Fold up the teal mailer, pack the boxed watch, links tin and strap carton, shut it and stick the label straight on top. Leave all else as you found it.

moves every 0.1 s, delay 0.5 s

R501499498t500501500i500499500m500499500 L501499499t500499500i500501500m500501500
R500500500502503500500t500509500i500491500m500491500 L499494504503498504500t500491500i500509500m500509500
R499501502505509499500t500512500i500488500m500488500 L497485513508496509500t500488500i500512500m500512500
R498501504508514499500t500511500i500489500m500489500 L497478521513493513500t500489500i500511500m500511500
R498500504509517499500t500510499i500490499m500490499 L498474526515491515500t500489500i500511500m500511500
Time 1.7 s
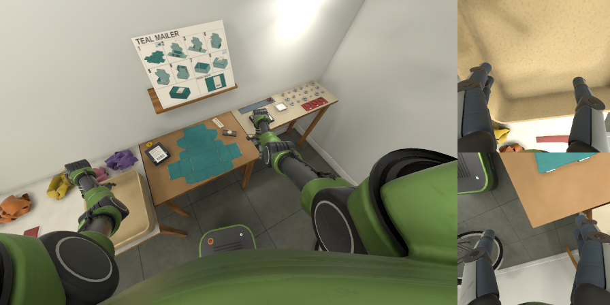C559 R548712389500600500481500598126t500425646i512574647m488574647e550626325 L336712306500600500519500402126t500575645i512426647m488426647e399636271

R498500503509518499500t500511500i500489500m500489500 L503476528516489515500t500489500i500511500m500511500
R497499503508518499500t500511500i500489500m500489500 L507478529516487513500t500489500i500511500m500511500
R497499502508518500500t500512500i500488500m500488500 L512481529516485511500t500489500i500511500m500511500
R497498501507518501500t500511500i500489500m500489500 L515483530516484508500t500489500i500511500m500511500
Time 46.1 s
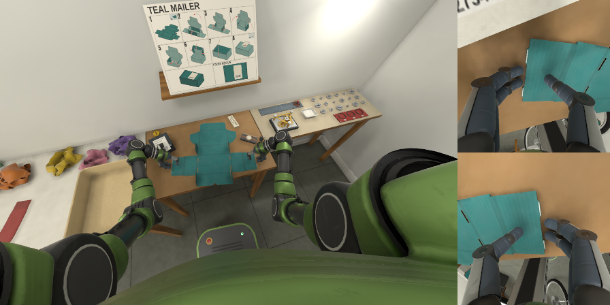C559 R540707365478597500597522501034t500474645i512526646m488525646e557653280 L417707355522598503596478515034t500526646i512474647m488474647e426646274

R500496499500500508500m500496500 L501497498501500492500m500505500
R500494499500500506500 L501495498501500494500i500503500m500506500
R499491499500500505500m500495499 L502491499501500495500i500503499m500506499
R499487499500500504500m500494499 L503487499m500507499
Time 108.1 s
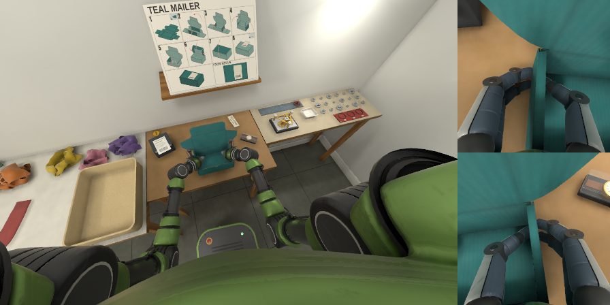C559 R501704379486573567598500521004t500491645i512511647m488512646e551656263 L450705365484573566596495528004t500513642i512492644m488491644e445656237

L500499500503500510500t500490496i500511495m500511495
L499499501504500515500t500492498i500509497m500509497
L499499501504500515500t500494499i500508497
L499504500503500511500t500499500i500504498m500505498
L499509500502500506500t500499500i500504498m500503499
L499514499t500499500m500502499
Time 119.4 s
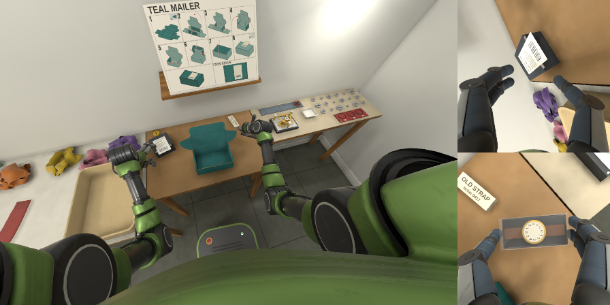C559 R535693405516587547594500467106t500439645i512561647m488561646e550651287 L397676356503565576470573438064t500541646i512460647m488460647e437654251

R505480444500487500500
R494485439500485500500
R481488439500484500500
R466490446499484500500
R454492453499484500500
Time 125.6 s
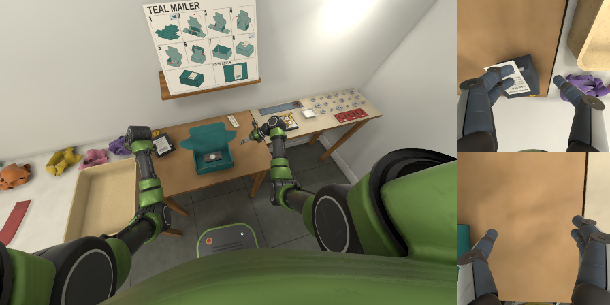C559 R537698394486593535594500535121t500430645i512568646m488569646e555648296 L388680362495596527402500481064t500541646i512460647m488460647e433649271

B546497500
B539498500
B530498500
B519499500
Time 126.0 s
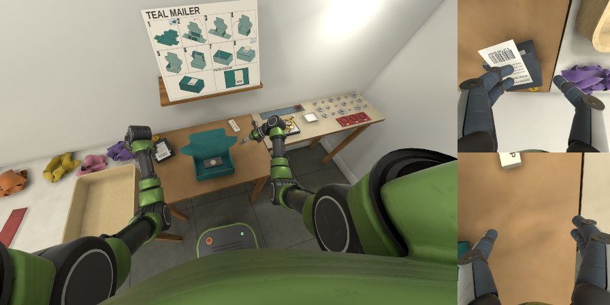C559 R537698395486593535594500535121t500430645i512568646m488569646e555648296 L388680362495596527402500481064t500541646i512460647m488460647e433649271

L500498497
hold
hold
R500499499
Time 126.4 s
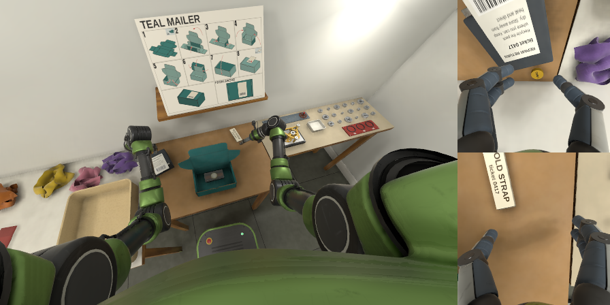C559 R537699393486593535594500535121t500430645i512568646m488569646e556648292 L388681360495596527402500481064t500541646i512460647m488460647e434649268

hold
hold
hold
hold
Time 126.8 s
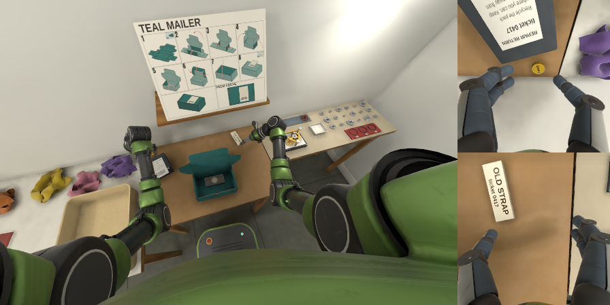C559 R537698393486593535594500535121t500430645i512568646m488569646e556648292 L388680360495596527402500481064t500541646i512460647m488460647e434649268

hold
hold
hold
hold
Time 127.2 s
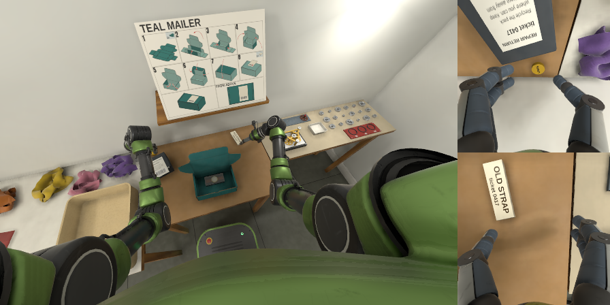C559 R537699394486593535594500535121t500430645i512568646m488569646e556648294 L388681361495596527402500481064t500541646i512460647m488460647e434649270

R499500500t500502500i500499500m500498500 L499500501
R494500502498499499500t500510500i500490500m500489500 L496504508497502500500
R487500504496498498500t500513500i500488500m500487500 L491508516494505499500
R482501507494497497500t500513500i500488500m500487500 L488511523492507499500
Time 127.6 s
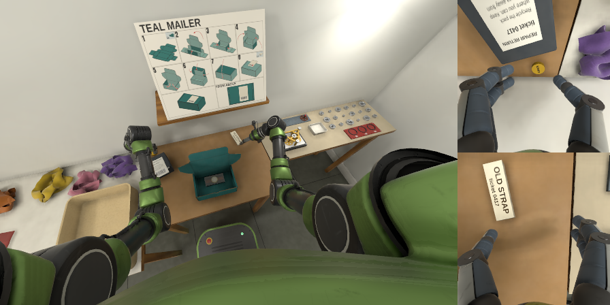C559 R537698394486593535594500535121t500430645i512568646m488569646e556648294 L388680361495596527402500481064t500541646i512460647m488460647e433649270

R480501508493497497500t500513500i500488500m500487500 L486513526492507499500
R480502508493497497500t500513500i500488500m500487500 L486514528492507499500
R480501507494497497500t500513500i500488500m500487500 L487514526492507499500
R480501507494497497500t500501500i500499500m500499500 L490516521494506500500
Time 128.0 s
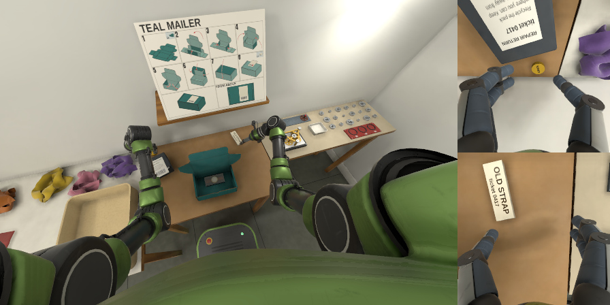C559 R537699394487593535594500535115t500433645i512566647m488566646e555648295 L387681362495596526402500482064t500541646i512460647m488460647e433648271

R481501507494497497500t500505500i500496500m500496500 L493519515496504500500
R481501507493497497500i500496500m500496500 L496522509
R481501507493498497500t500505500 L497523506
R480501507493498497500i500495500 L499523504500500500500
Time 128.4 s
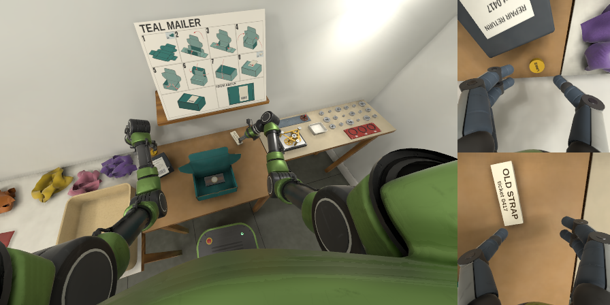C559 R530700397489596526592500539078t500452645i512548647m488547646e552643303 L382686372499599516400500491064t500541646i512460647m488460647e428640284

R482502507494498498500t500504500i500497500m500497500 L499523502
R486505505496498498500t500501500m500499500 L500523501
R492508503 L500522500
L501515499
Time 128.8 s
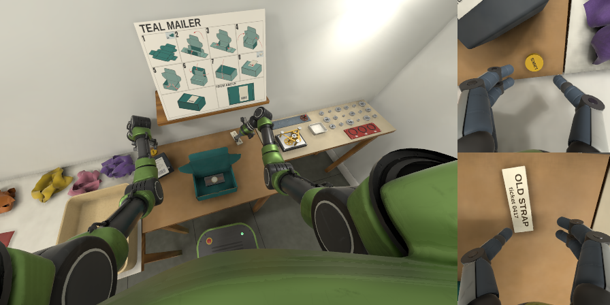C559 R524700399492598519591499542069t500457645i512544647m488543646e550640309 L380692377500599511400500495064t500541646i512460647m488460647e426636289

R499503499
hold
hold
L500499499
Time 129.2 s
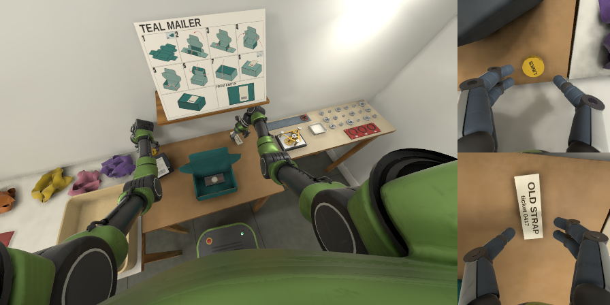C559 R518702402494599512590500544062t500461645i512540647m488539646e546633317 L380700378500599510400500496064t500541646i512460647m488460647e426635291

hold
R500502499t500505500i500495500m500495500 L500501499t500495500i500505500m500505500
R500506499 L500505499
R500510499t500505500i500495500m500495500 L500509498t500495500i500505500m500505500
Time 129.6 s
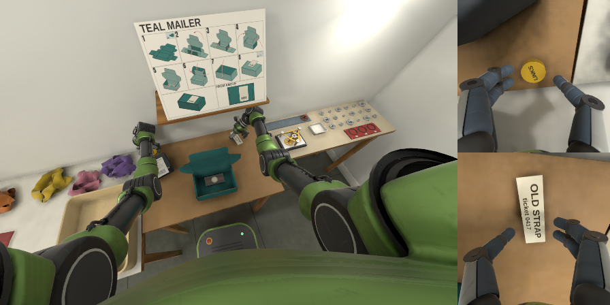C559 R517703402495599511590500544062t500460645i512540647m488539646e546632319 L380705378500599511400500495064t500541646i512460647m488460647e425634292

R500512499t500505500i500495500m500495500 L500511498t500495500i500505500m500505500
R500510499t500505500i500495500m500495500 L501509498t500495500i500505500m500505500
R501506499t500505500i500495500m500495500 Lt500495500i500505500m500505500
Rt500505500i500495500m500495500 L501501499t500495500i500505500m500506500
Rt500505500i500495500m500495500 Lt500495500i500505500m500506500
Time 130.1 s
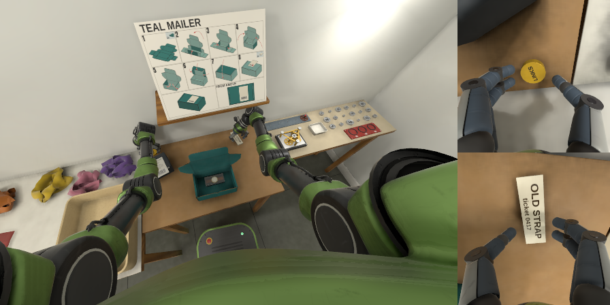C559 R516705402495599511590500544054t500464645i512536647m488535646e546631319 L380706378500599511400500495056t500537646i512464647m488464647e425634292

Rt500505500i500495500m500495500 Lt500495500i500505500m500506500
Rt500505500i500495500m500495500 Lt500495500m500506500
Rt500501500i500499500m500499500 Lt500500499i500505500m500501500
Rt500504499i500497499m500497499
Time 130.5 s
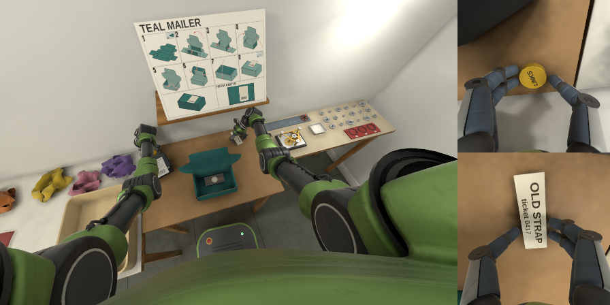C559 R516708402495599511590500544044t500470645i512531647m488530646e545630321 L380708378500599511400500495046t500532646i512468646m488469647e425633293

Rt500505498i500496499m500496499 Lt500497499i500501500m500504499
Rt500506498i500495499m500495499 Lt500493499i500503499m500506498
R499497499 L499499499m500506498
R499494499 L499495499i500504499
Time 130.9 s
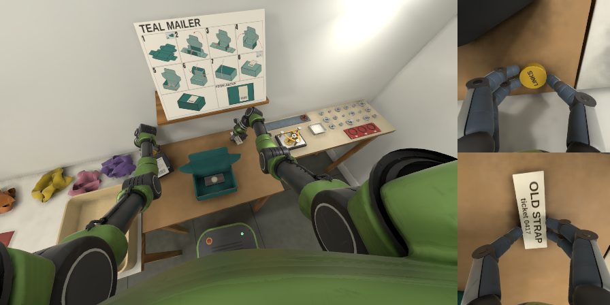C559 R517708402495599511590500544037t500473646i512527647m488528647e545630321 L380708378500599511400500495040t500528646i512469647m488473647e425633293

R500490499 L500488499i500503500m500507498
R500488498 L500481499
R501486498 L501474498i500501500
R501482498 L501468498
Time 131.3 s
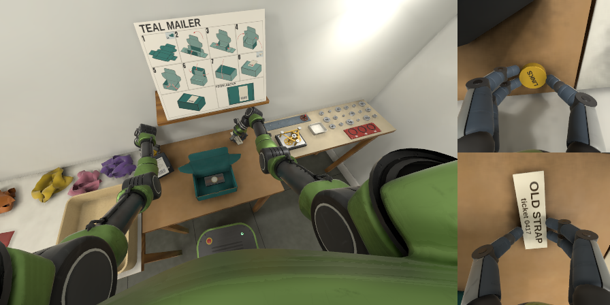C559 R516708402495599511590500544036t500474645i512527647m488527646e545630321 L380708378500599510400501495038t500527645i512470646m488473647e425633293

R501483499 L501471498
R500488499 L501481499
hold
hold
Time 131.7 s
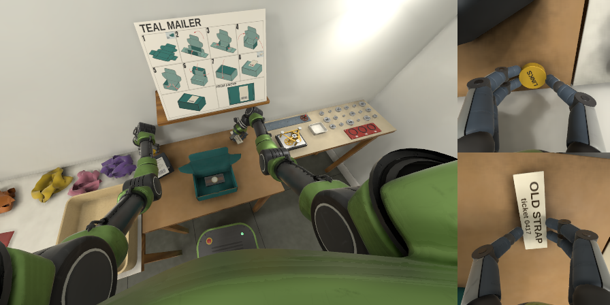C559 R517706402495599511590500544036t500474645i512527647m488527646e546631319 L380705378500599511400500495037t500527645i512471646m488473647e425634292

hold
hold
hold
hold
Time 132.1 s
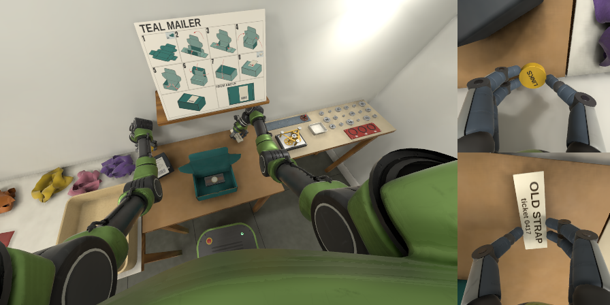C559 R516701402495599511590500544036t500474645i512527647m488527646e546632318 L380696378500599511400500495038t500527645i512471646m488473647e426635291

R501499498 L500499499
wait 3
R508498497 L500487498
R516497496 L500475496
R523497495 L502466492
R525497494 L505466486
R524496494 L509470479
R523497494 L511475476
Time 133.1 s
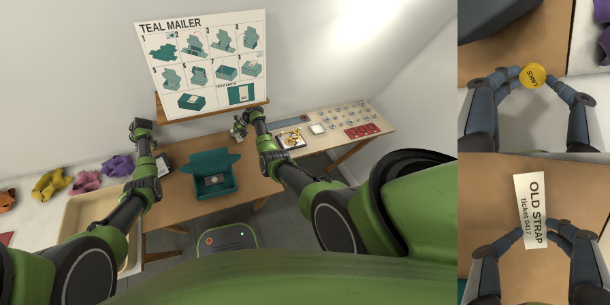C559 R517701402495599511590500544036t500474645i512527647m488527646e546632318 L380696378500599511400500495038t500527645i512471646m488473647e426635291

R516497496 L509484481
L505491489
hold
hold
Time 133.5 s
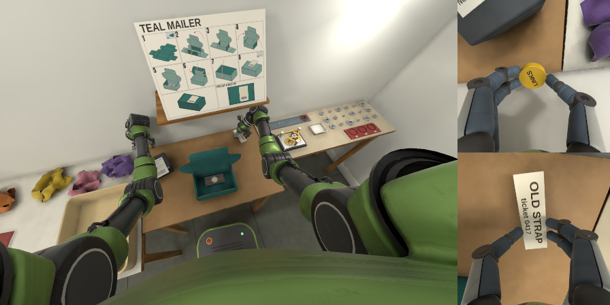C559 R523700401495599511590500544036t500474645i512527647m488527646e549634316 L380687376500599511400500495038t500527645i512471646m488473647e426637289

hold
hold
L500499499 B497500500
B487498500
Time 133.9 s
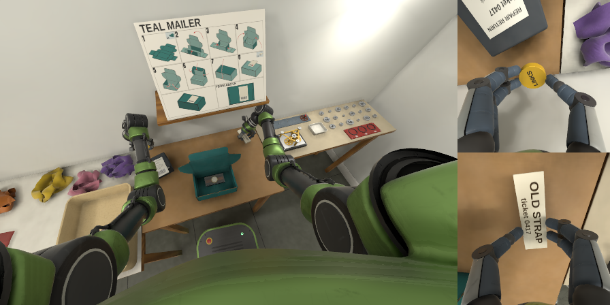C559 R529699400495599511590500544036t500474645i512527647m488527646e551635315 L383680370499599511400500495038t500527645i512471646m488473647e428641284

B472496500
B458495500
B448494499
B442493499
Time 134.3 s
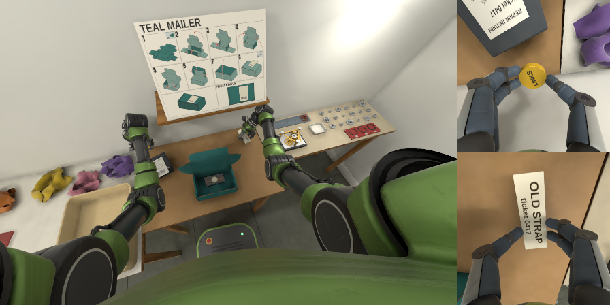C559 R529699400495599511590500544036t500474645i512527647m488527646e551635314 L383681370500599511400500495038t500527645i512471646m488473647e428641283

B440492499
B442492500
B449493500
B459495500
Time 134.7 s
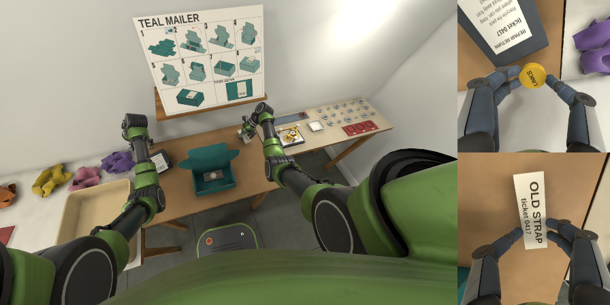C559 R529700398495599511590500544036t500474645i512527647m488527646e553636309 L383681368500599510400500496038t500527645i512471646m488473647e430641278

B472497499
B486498499
hold
R500501502499500500500t500504499
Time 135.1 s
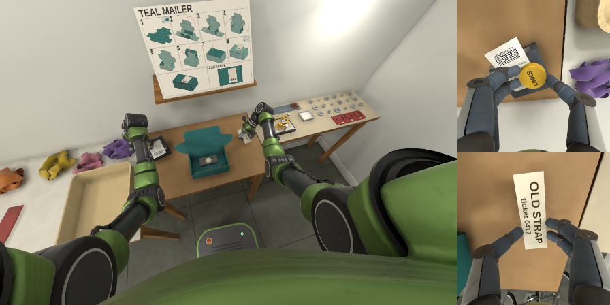C559 R528699400495599511590500544036t500474645i512527647m488527646e551635314 L383680370500599511400500495038t500527645i512471646m488473647e429641283

hold
hold
R501497495
hold
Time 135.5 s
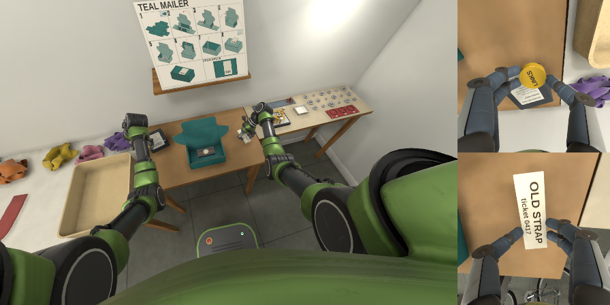C558 R528699401495599512590500544036t500474645i512527647m488527646e550635318 L382680371500599511400500495038t500527645i512471646m488473647e428640287

hold
hold
hold
hold
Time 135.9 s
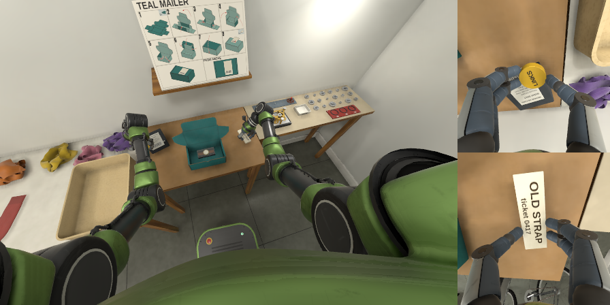C559 R529700399495599510590500544036t500474645i512527647m488527646e551635314 L383681369500599510400500495038t500527645i512471646m488473647e428641283

hold
hold
L520497493502499500500
L539497488505497501500
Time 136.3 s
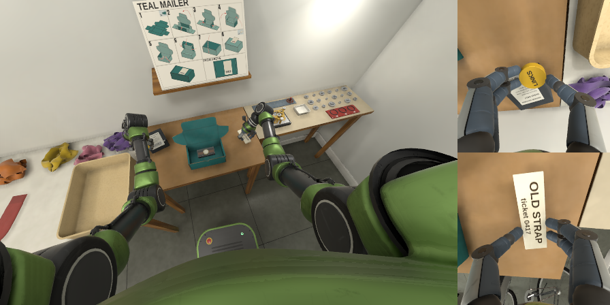C559 R529700400495599511590500544036t500474645i512527647m488527646e551635315 L383681370500599511400500495038t500527645i512471646m488473647e428641284

L556497485506496501500
L561497485507496501500
L563498487507496501500
L563499488507496501500
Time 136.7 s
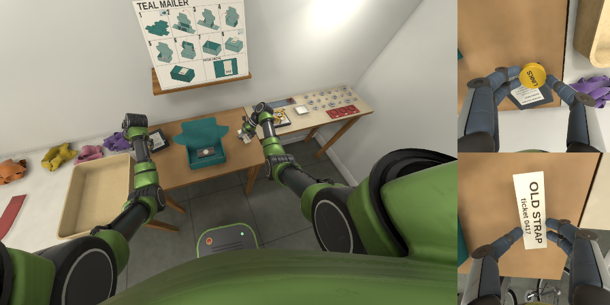C559 R529700400495599511590500544036t500474645i512527647m488527646e551635315 L383681370500599511400500495038t500527645i512471646m488473647e428641284

L563501491507496501500
L563502492507496500500
L563502494507496500500
L563502495507496500500
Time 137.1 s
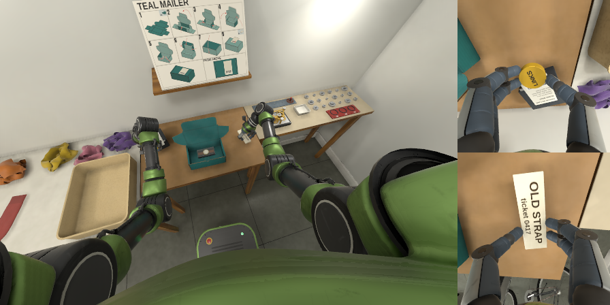C559 R529700400495599511590500544036t500474645i512527647m488527646e551635315 L398680366498599517400499492038t500527645i512471646m488473647e435646276

L563503495506496500500
L563504496506496501500
L564504497506496501500
L562504497507497501500
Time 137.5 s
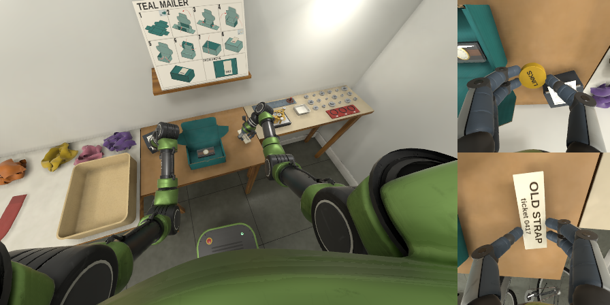C559 R529700400495599511590500544036t500474645i512527647m488527646e551635315 L420680363495597525401499487038t500527645i512471646m488473647e443650268

L556504498506497500500
L547504498505497500500
L537508500501498499500
L527513502497498498500
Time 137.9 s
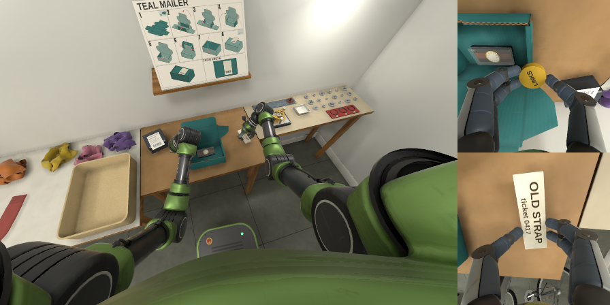C559 R529700400495599511590500544036t500474645i512527647m488527646e551635315 L441681362493594532402499482038t500527645i512471646m488473647e449651265

L515523505491499497500
L505531506485500496500
L499536505481500495500
L498538503480500494500
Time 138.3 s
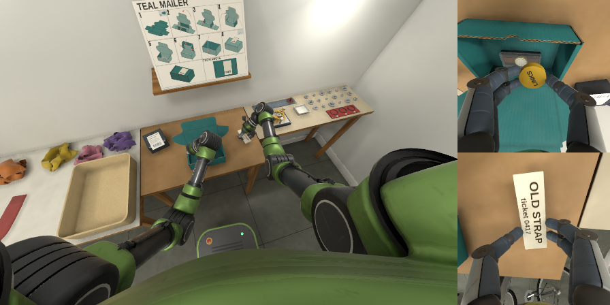C559 R529700400495599511590500544036t500474645i512527647m488527646e551635315 L461683362490592539403499478038t500527645i512471646m488473647e455651265

L499539500482500495500
L499537498485500496500
L500528498491500497500
L499516498
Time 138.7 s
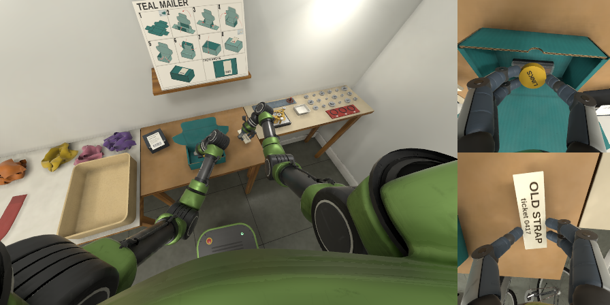C559 R529700400495599511590500544036t500474645i512527647m488527646e550635316 L468690364492595531403499476038t500527645i512471646m488473647e458648270

L500507498499500499500
hold
hold
Ri500494498 Li500502500m500506500
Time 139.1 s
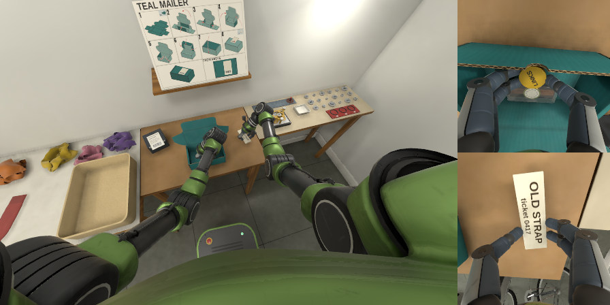C559 R529700400495599511590500544036t500474645i512527647m488527646e551635315 L468705364498600508403500476038t500527645i512471646m488473647e460642282

hold
hold
L499500499t500497499i500501499m500503499
L499499499t500499500i500499500m500500499
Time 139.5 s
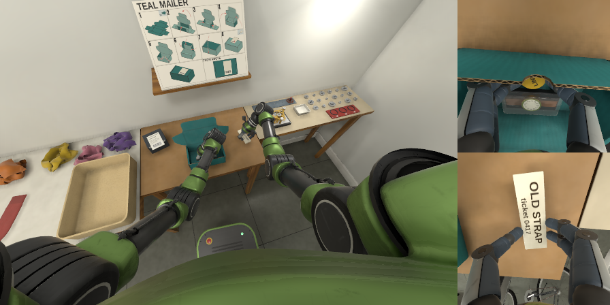C559 R529700400495599511590500544036t500474645i512527647m488527646e551635315 L468708363499600506403500476038t500527645i512471646m488473647e460642282

Lt500502500i500498500m500498499
Lt500503500i500497500m500497500
Lt500504500i500496500m500496500
Lt500507500i500494500m500494500
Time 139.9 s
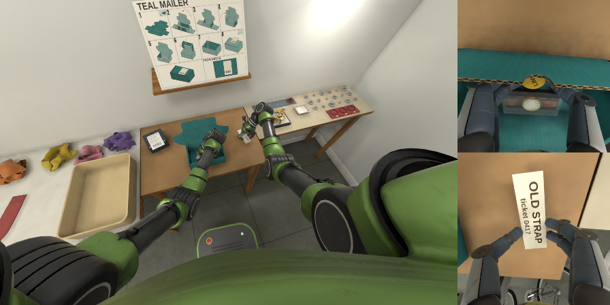C559 R529700400495599511590500544036t500474645i512526646m488527646e551635315 L468708363499600506403500476037t500527645i512472646m488473647e460642282

Li500497500
hold
Lt500502500
hold
hold
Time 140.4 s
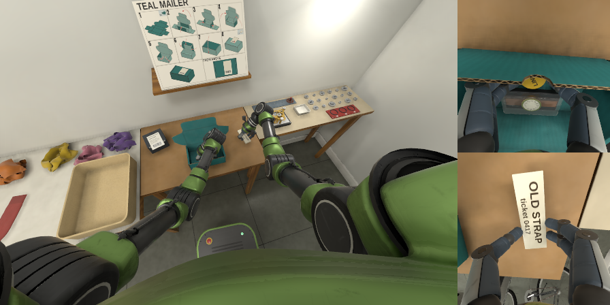C559 R529700400495599511590500544036t500474645i512526646m488527646e551635315 L468708363499600505403500476047t500532645i512467646m488468647e460642282

L499498499
L499496499
L499493499
L500484499504500501500
L501470500510500503500i500499501
R499493489500501500500 L501461499516500504500
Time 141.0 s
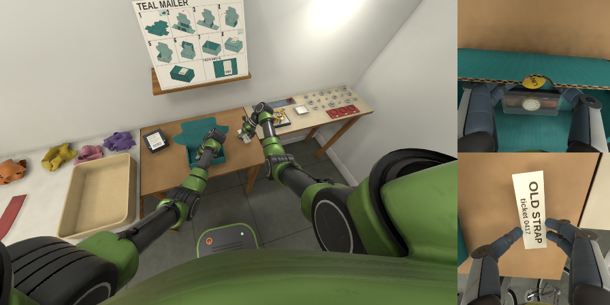C559 R529700400495599511590500544036t500474645i512526646m488527646e551635315 L468708363499600505403500476053t500536645i512466646m488465647e460642282

R498483470500503500500 L500458498519500505500
R494474452501505500500 L499460495521500505500
R487468442501506500500 L497461492521500505500
R478467442500506500500 L486467489519498501500
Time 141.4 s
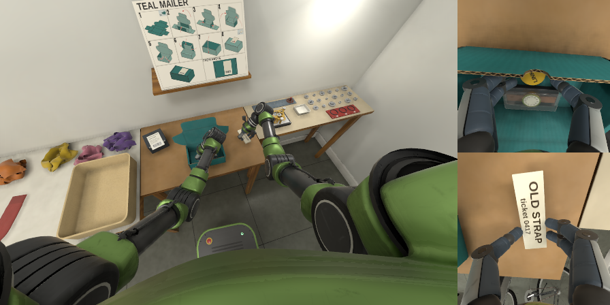C559 R529700400495599511590500544036t500474645i512526646m488527646e551635315 L468704364498600508403500476053t500536645i512466646m488465647e460642282

R467469446500505500500 L469475489516495493500
R456473452499505500500 L454483490512492485500
R447477459500505500500i500496499 L449487491510490481500
R441481465500505500500 L450489491509489480500
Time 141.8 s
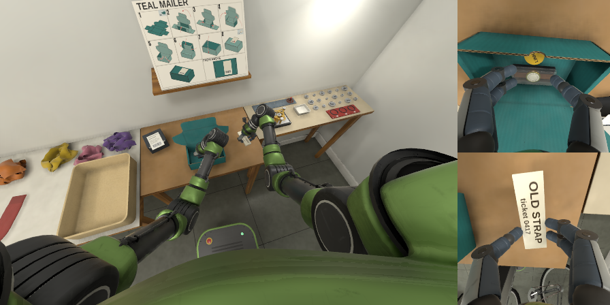C559 R528694390495599512591500541036t500474645i512526646m488527646e551641307 L468690364493595529403500476054t500536645i512465647m488465647e459647272

R437485471500505500500 L454490491508488480500
R434489477499504501500 L458492491508488480500
R432494483499504501500 L462493492507487481500
R432499489500503501500 L466494493507487481500
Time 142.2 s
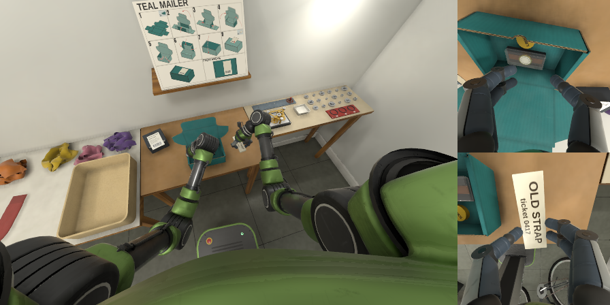C559 R514683371496599512594500534036t500474645i512526646m488527646e547650288 L456681361500588547406517470054t500536645i512465647m488465647e451653260

R433504494500503501500 L469495494507486481500
R442510501 L472496494506486481500
R455516509500502501500 L475497494505486481500
R472525513 L478497494505485481500
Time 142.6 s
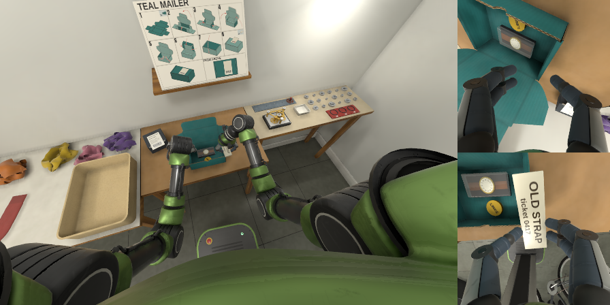C559 R492679363497599512596500529036t500474645i512526646m488527646e541651285 L441679359513582556418541460054t500536645i512465647m488465647e445655253

R485533512 L481497495504485482500
R495538508 L484498495503485482500
R499541504 L487498495503485482500
R501536501 L490499495503484481500
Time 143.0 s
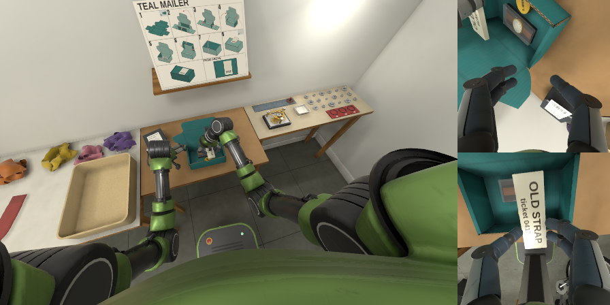C559 R473681362497599512596500527036t500474645i512526646m488527646e535649288 L432677357520574564434559453054t500536645i512465647m488465647e443655250

R501525500 L492499496502484481500
R501513499 L495499497501487485500
R501505499 L498499498501492491500
hold
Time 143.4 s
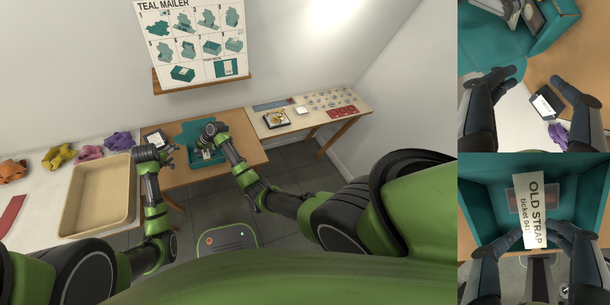C559 R468693366497599512597500526036t500474645i512526646m488527646e532647291 L426676356524566571458573446054t500536645i512465647m488465647e442655247

L501499499
L501499499500500500500
hold
Rt500503499i500497499m500497499 L501499499500499499500t500496500i500505500m500504500
